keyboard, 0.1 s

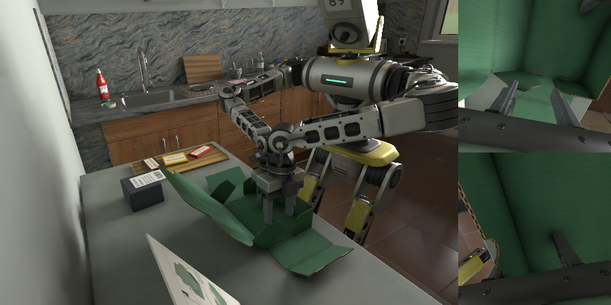R 105 534 755, 2 100 1, -87 2 -50, 59. L 102 449 574, -2 100 -2, 86 3 50, 57. Base. Camera 549, -2 42 91, 100 6 0

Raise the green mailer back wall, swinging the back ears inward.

L> d9 f5 w5 x1
